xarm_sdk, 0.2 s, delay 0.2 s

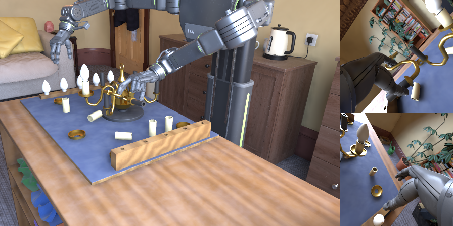R 543 -397 199, 0 1 -100, 91 41 0, 73, tips 12 -3 105, 20 82 106, 5 82 105, -8 34 56, -18 32 50. L 515 34 145, 46 1 -89, -87 21 -45, 70, tips 13 -1 105, 20 -82 106, 5 -84 105, -9 -35 47, -18 -35 43. Base. Camera 1094 820 521, -64 -65 -40, -73 69 4
right.set_servo_cartesian([542.9, -396.6, 198.6, 179.9, -0.3, 114.2])
right.set_gripper_position(768)
right.move_thumb(12.5, -3.4, 104.6)
right.move_index(19.9, 82.2, 105.7)
right.move_middle(5.4, 81.7, 105.5)
right.move_ring(-8.1, 34.0, 55.9)
right.move_little(-17.5, 32.3, 50.3)
left.set_servo_cartesian([514.8, 33.8, 145.3, -153.3, 6.1, -100.8])
left.set_gripper_position(737)
left.move_thumb(12.5, -0.5, 104.7)
left.move_index(19.9, -82.2, 106.5)
left.move_middle(5.1, -83.7, 105.5)
left.move_ring(-8.5, -35.4, 47.2)
left.move_little(-18.1, -34.9, 42.7)
base.move(0.0, 0.0, 0.0)

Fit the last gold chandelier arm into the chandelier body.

right.set_servo_cartesian([543.0, -396.6, 198.6, 179.9, -0.3, 114.2])
right.set_gripper_position(770)
right.move_thumb(12.6, -4.0, 104.5)
right.move_middle(5.4, 82.6, 105.2)
right.move_little(-17.3, 32.3, 50.5)
left.set_servo_cartesian([495.3, 25.3, 162.3, -146.3, 21.3, -111.9])
left.set_gripper_position(584)
left.move_thumb(13.6, -23.9, 103.8)
left.move_index(19.5, -72.2, 108.2)
left.move_middle(4.7, -71.4, 105.3)
left.move_ring(-8.6, -35.5, 47.0)
left.move_little(-17.7, -34.9, 42.6)
base.move(0.2, 0.1, 0.0)
